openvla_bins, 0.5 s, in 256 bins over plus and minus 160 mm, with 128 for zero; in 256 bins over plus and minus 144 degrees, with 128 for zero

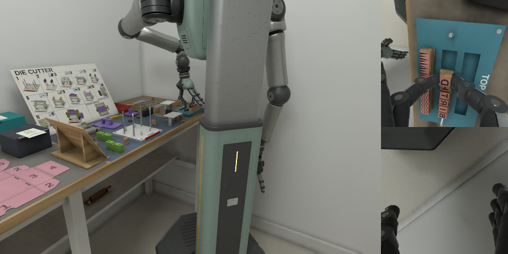R 375 329 1395, 3 93 36, -42 -32 85, 126, tips 0 -75 145, 23 74 147, 0 74 147, -23 74 147. L -12 -131 1353, 13 96 25, -86 -1 50, 13, tips 0 17 145, 23 -90 140, 0 -14 146, -23 -90 139. Base. Camera 1207, 2 -94 -34

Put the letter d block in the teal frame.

128 128 128 128 128 128 255 128 128 128 128 128 128 128 128 128 128 128 128 128 134 131 128 128 128 0 128 128 128 128 128 128 128 128 128 128 128 128 128 128 128
